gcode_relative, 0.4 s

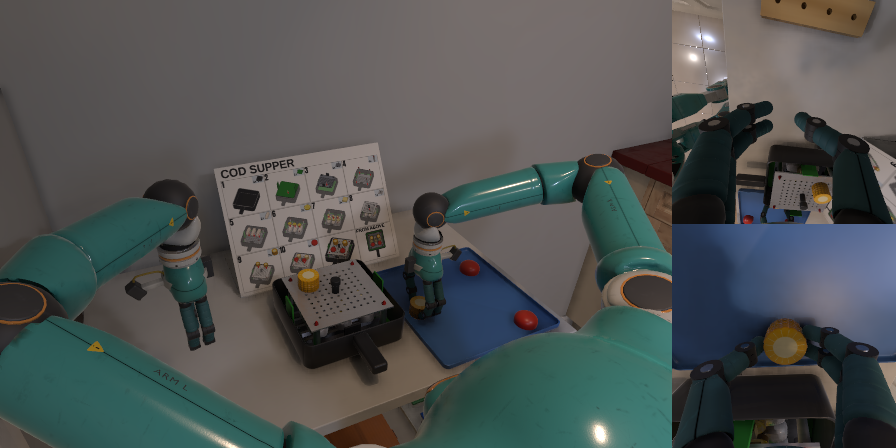R 461 -230 30, 0 0 -100, -99 16 0, 38, tips 0 -28 145, 12 28 146, -12 27 146. L 501 238 164, 0 -1 -100, 100 -8 0, 24, tips 0 20 145, 12 -20 147, -12 -20 146. Base. Camera -96 362 712, 71 -47 -52, -55 -83 0

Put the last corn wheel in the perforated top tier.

T1 G91 G1 X2.2 Y2.1 Z51.0 A0.0 B0.0 C0.0 S23.6
T2 G91 G1 X0.0 Y0.0 Z0.0 A0.0 B0.0 C0.0 S23.6
